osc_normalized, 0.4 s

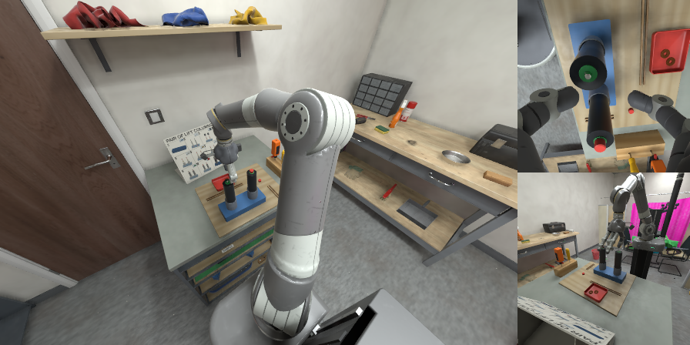R 556 -129 1111, 4 0 -100, 98 -21 4, 56, tips 0 -41 164, 30 125 157, 0 39 166, -30 125 157. Camera 6 108 1657, 59 -44 -68, -60 -80 0

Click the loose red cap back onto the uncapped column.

[0.298, -0.433, 0.033, 0.006, 0.013, 0.001, 0.27, 0.000, 0.000, 0.000, 0.000, 0.000, 0.000, 0.000, 0.000, 0.000, 0.000, 0.000, 0.000]
